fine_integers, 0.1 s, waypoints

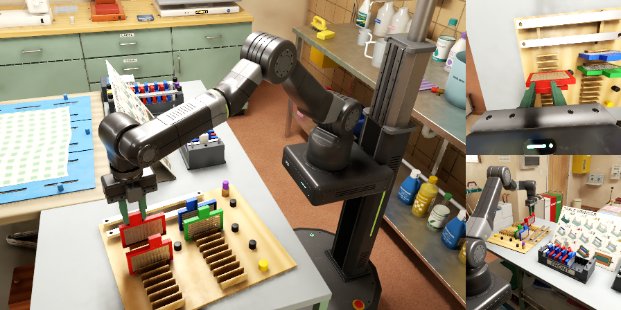R 724 226 988, 1 0 -100, -99 -16 -1, 29. Base. Camera 730 931 1630, -27 -78 -57, -95 31 3
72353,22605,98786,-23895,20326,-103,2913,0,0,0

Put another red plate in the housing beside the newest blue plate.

71391,20495,104193,-23834,20447,5,91,42,48,-10
